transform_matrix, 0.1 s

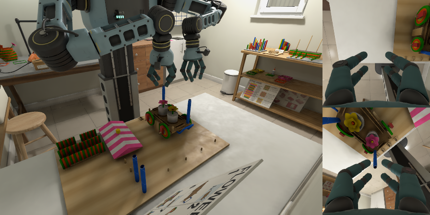R 342 5 195, -19 17 -97, -71 -70 2, 22, tips 18 -19 131, 19 19 131, -19 19 131, -19 -19 131. L 325 201 161, 17 -1 -99, -1 -100 1, 38, tips 19 27 131, 19 -27 131, -19 -27 131, -19 27 131. Base. Camera 829 -360 429, -69 51 -51, 59 80 0
right matrix: 0.673 -0.714 -0.191 0.342 -0.693 -0.700 0.172 0.005 -0.257 0.016 -0.966 0.195; gripper: 0.022; thumb: 0.018 -0.019 0.131; index: 0.019 0.019 0.131; middle: -0.019 0.019 0.131; ring: -0.019 -0.019 0.131
left matrix: 0.985 -0.012 0.170 0.325 -0.010 -1.000 -0.008 0.201 0.170 0.006 -0.985 0.161; gripper: 0.038; thumb: 0.019 0.027 0.131; index: 0.019 -0.027 0.131; middle: -0.019 -0.027 0.131; ring: -0.019 0.027 0.131
base: 0.000 0.000 0.000

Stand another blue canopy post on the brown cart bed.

right matrix: 0.673 -0.714 -0.193 0.394 -0.693 -0.700 0.171 -0.057 -0.258 0.019 -0.966 0.197; index: 0.019 0.020 0.131; middle: -0.019 0.018 0.131
left matrix: 0.985 -0.012 0.170 0.325 -0.010 -1.000 -0.008 0.200 0.170 0.006 -0.985 0.161; thumb: 0.019 0.026 0.131; middle: -0.019 -0.026 0.131
